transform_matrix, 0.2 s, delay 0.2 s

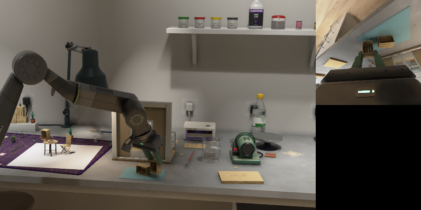R 443 -548 71, 46 -21 -86, 42 91 0, 33. Base. Camera -1122 -943 624, 95 24 -21, 24 -97 1
matrix: -0.784 0.417 0.460 0.443 0.360 0.909 -0.210 -0.548 -0.506 0.001 -0.863 0.071; gripper: 0.033
base: 0.000 0.000 0.000

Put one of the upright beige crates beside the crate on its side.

matrix: -0.784 0.416 0.460 0.446 0.359 0.909 -0.210 -0.544 -0.506 0.001 -0.862 0.063; gripper: 0.030
